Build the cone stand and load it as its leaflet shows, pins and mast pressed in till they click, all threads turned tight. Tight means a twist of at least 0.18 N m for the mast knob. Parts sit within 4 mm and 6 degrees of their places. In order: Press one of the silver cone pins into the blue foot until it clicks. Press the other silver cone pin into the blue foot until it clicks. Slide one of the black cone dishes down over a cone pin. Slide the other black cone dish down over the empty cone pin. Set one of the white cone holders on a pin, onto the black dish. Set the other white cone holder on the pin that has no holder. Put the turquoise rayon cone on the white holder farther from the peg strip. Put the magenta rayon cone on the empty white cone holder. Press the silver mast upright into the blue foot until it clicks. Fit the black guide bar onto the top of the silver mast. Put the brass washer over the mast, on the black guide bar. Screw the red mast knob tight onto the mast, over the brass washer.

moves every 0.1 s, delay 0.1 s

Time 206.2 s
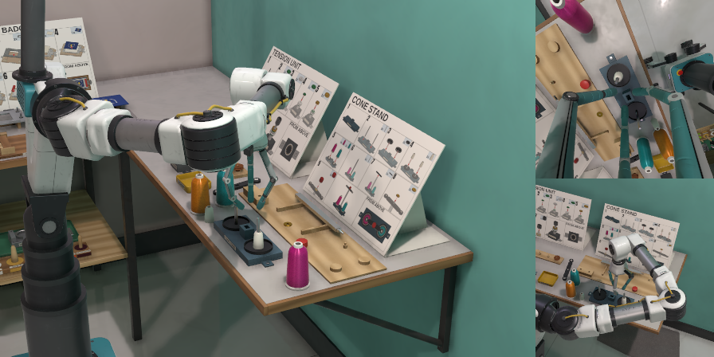C524 R482726717501600500414500551033t500477700i520512699m480512699e467651628

R451501566500513500500e529486560
R451510566500514500500
R452518564500514500500
R456529556501513501500
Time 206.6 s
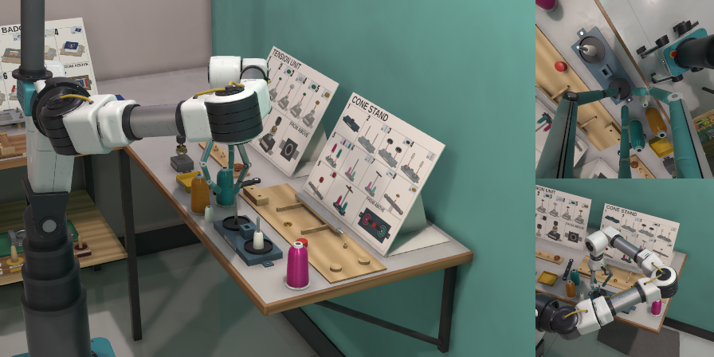C524 R469726735501600500421501561033t500477700i520511699m480512699e477646648

R464537546501511501500
R475537531501509501500e511516537
R485532518e507514521
R493520508501503500500
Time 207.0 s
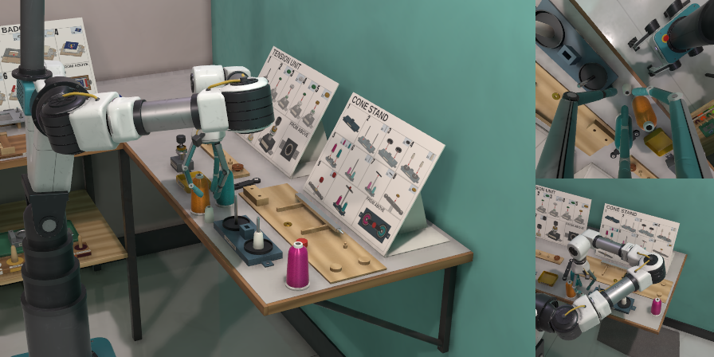C524 R456738751500600499430500572033t500477700i520511699m480512699e483649668

R497510502
hold
hold
hold
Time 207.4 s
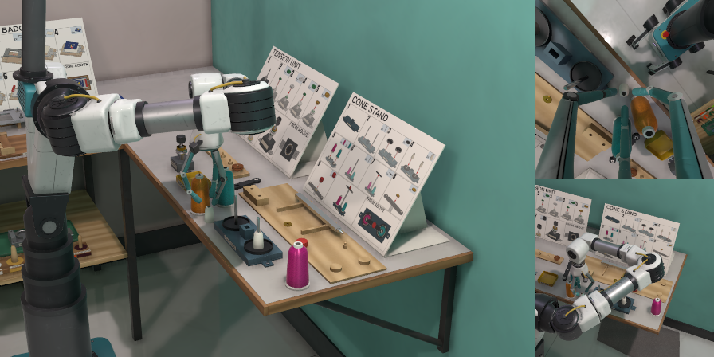C524 R456742752500600500431500573033t500477700i520511699m480512699e484651671

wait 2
R499508501m501500500
R499516501
R500523501
R500523501
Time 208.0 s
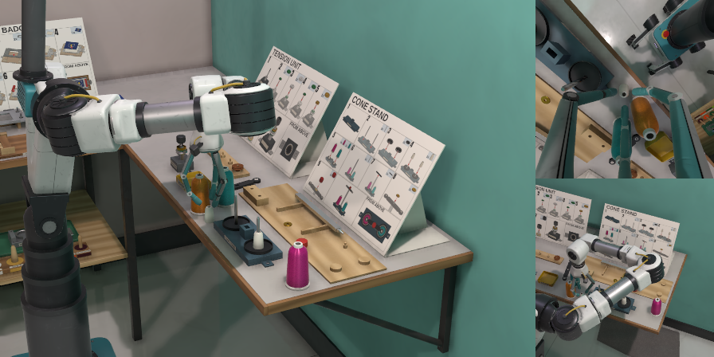C524 R456745753500600500431500573033t500477700i520511699m480512699e484652671

R500517501
hold
hold
R499500500
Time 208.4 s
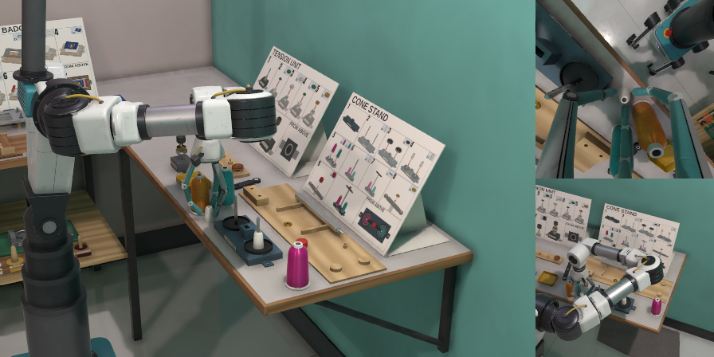C524 R456751753500600500431500573033t500477700i520511699m480512699e485656672

hold
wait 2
Rt500503500i498499500m502499500
Rt500509500i493496500m507496500
Rt500505500i491495500m508495500
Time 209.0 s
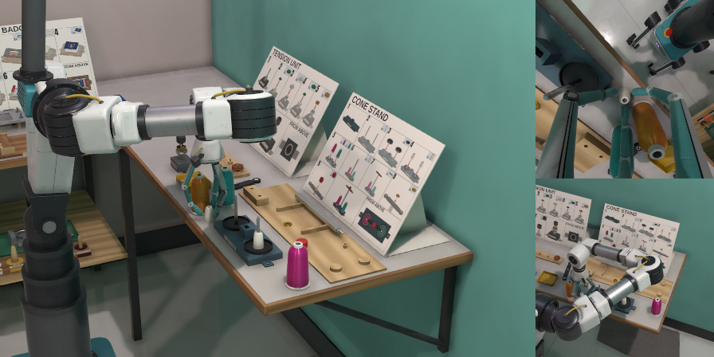C524 R456751753500600500431500573030t500479700i519511699m482511699e485656672

Rt500505500i496498500m504497500
Rt500502500m500499500
Rt500506498i495497498m505497498
Rt500506497i493495497m507496497
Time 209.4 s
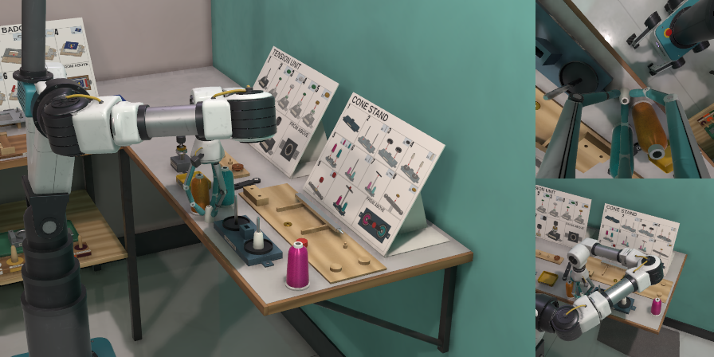C524 R456751753500600500431500573019t500484700i514509700m486508700e485656672

Rt500506498i493495497m508496497
hold
hold
R498491501i493496498
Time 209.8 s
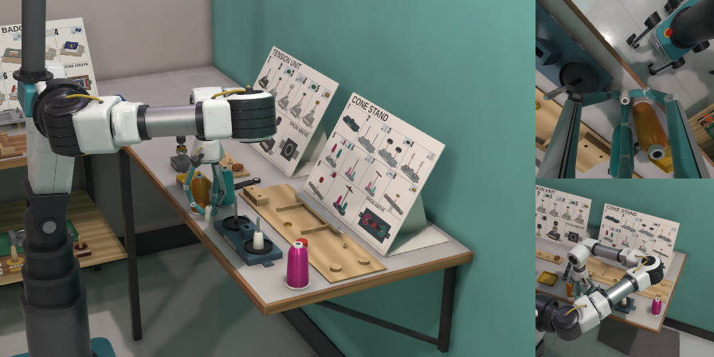C524 R456751753500600500431500573017t500485699i514508699m487508699e485656672

R499481500500497499500
R501464499500491499500
R504451497500484500500e494476486
R509442492499478500500
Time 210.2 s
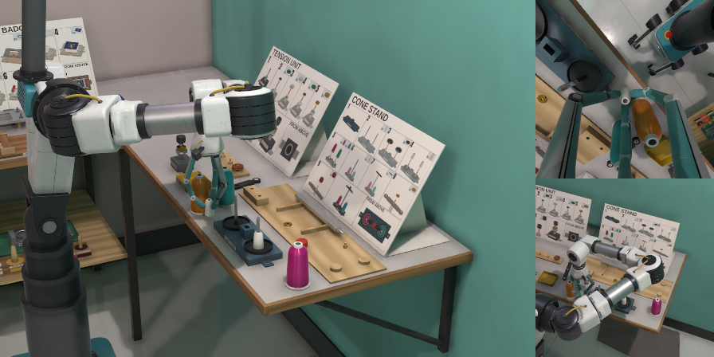C524 R456744752500600500428500569017t500485699i514508699m487508699e484653671

R516440486499476500500
R526449478499475500500
R534460472500476500500
R536474470500479500500
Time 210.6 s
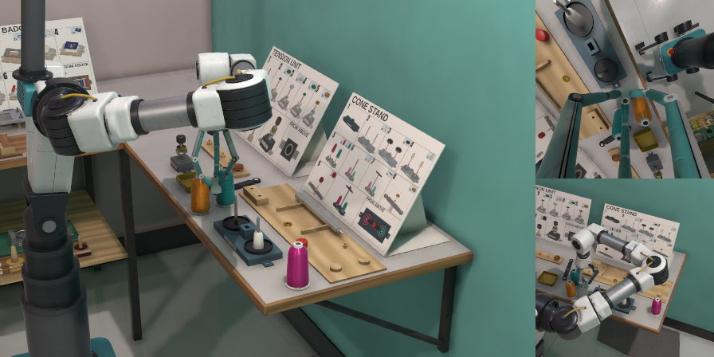C524 R463727747500600500412500548017t500485699i514508699m487508699e482645663

R533485473500482500500
R523497481499488500500
R513506489499493499500
R505507496
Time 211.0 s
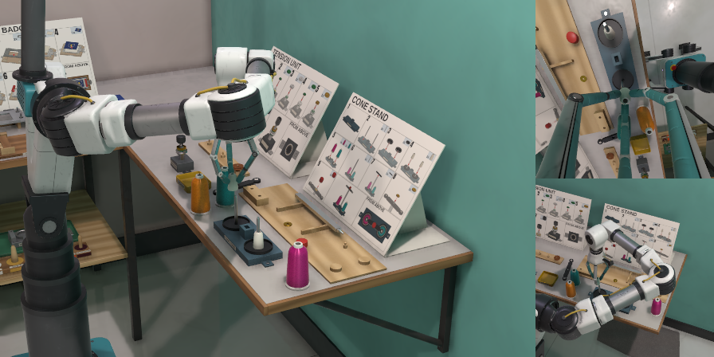C524 R473723739500600500405500531017t500485699i514508699m487508699e479646651

hold
hold
R499500501
Ri492496497m507497498
hold
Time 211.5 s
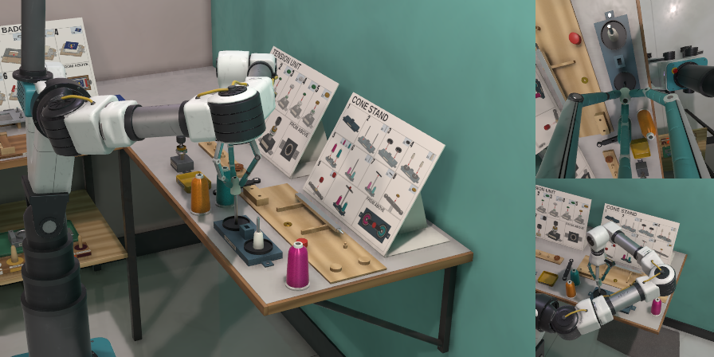C524 R474724739501600500404501529017t500485699i514508699m487508699e478647651

hold
R498500500t500508498i488493496m511494496
R498502501t500509497i487492495m513494495
R499504501
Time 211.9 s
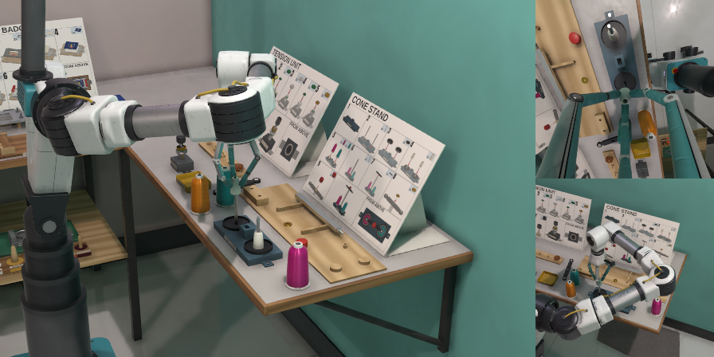C524 R474724739501600500404501529017t500486699i513508699m487508699e478647651

R499504501
R499504501i487493495m512493496
R498503501
R498503501
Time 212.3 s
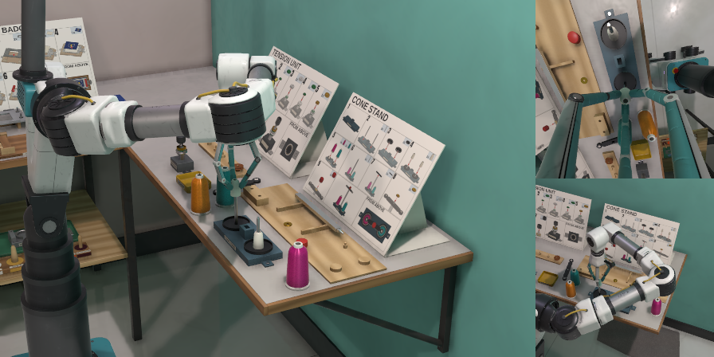C524 R474726739501600500404501529017t500486699i513508699m488509699e479648651

R499502501
R499502500
R499502500
R499502500
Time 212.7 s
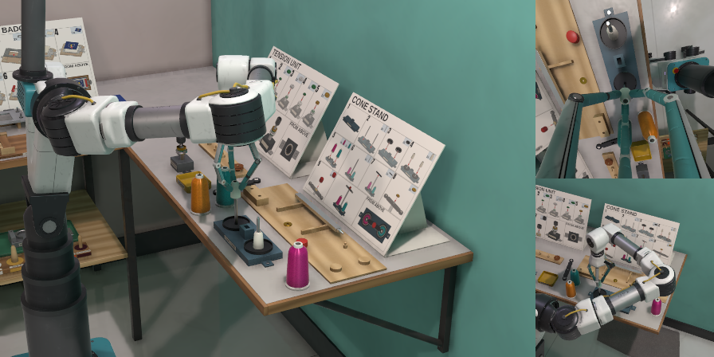C524 R474727739501600500404501529017t500486699i513508699m487508699e479648651

hold
hold
hold
R499506501e500502498
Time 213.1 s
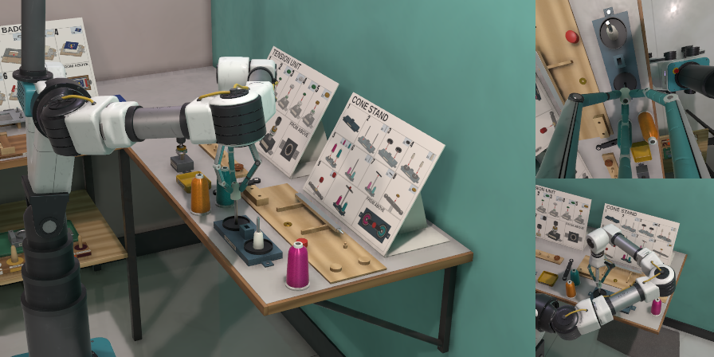C524 R474728739501600500404501529017t500486699i513508699m487508699e479649651

R499513501e500503497
R499523500
R499530500
R498535499
